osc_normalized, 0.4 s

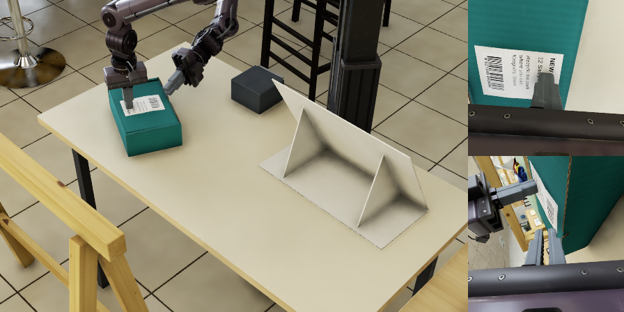R 458 98 103, 62 74 -25, -30 -7 -95, 6. L 572 141 90, 0 0 -100, 97 24 0, 0. Base. Camera 435 1751 1240, -8 -76 -65, -100 10 0

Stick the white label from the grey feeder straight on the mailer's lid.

[-0.280, -0.365, 0.195, 0.000, 0.000, 0.000, 0.85, -0.137, -0.038, 0.066, 0.000, 0.000, 0.000, 1.00, 0.000, 0.000, 0.000]
